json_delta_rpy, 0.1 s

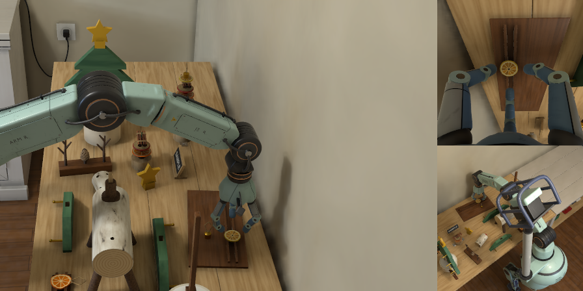R 634 34 71, 0 0 -100, -80 60 0, 54, tips 0 -35 146, 30 18 147, -31 17 147. Base. Camera 312 -1148 1147, 18 80 -57, 98 -16 8

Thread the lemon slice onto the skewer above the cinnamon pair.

{"arm": {"position": {"x": -0.5, "y": -0.4, "z": -0.9}, "rotation": {"roll": 0.0, "pitch": 0.0, "yaw": 0.3}}}
